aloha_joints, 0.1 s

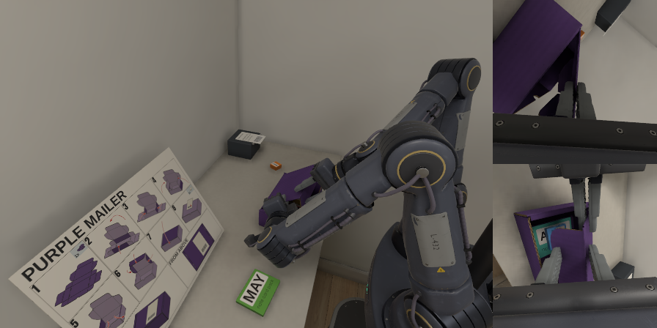R joints -49 19 7 115 -65 53 1, 407 23 128, 68 2 -73, 73 2 68, 38. L joints -36 32 -54 117 90 80 -18, 456 55 108, 29 -92 -25, 58 -3 82, 5. Torso joints 352. Base. Camera 261 641 628, 40 -74 -54, -88 -48 0
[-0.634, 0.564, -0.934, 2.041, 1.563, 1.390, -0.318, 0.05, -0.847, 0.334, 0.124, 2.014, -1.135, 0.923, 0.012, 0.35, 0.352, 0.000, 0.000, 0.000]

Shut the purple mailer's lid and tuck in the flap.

[-0.607, 0.573, -0.914, 2.080, 1.600, 1.403, -0.466, 0.00, -0.900, 0.349, 0.096, 2.101, -1.308, 0.907, 0.214, 0.34, 0.352, 0.000, 0.000, 0.000]
